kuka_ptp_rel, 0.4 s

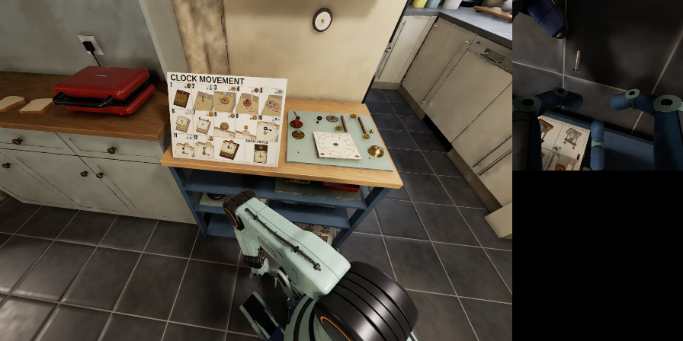R joints 1 92 89 50 -11 -74, 249 -47 209, -12 -15 -98, 91 39 -17, 39, tips 0 -30 133, 23 13 132, -23 13 132. Torso joints 91. Base. Camera 59 160 1335, 51 -42 -75, -64 -77 0

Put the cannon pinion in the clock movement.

PTP_REL {A1 0.45, A2 2.72, A3 -3.31, A4 9.90, A5 1.00, A6 -11.14}
GRIP(39.8)
SET_thumb({thumb_x 0.0, thumb_y 1.6, thumb_z 0.4})
SET_index({index_x 2.4, index_y 1.0, index_z 0.5})
SET_middle({middle_x -2.4, middle_y 1.0, middle_z 0.5})
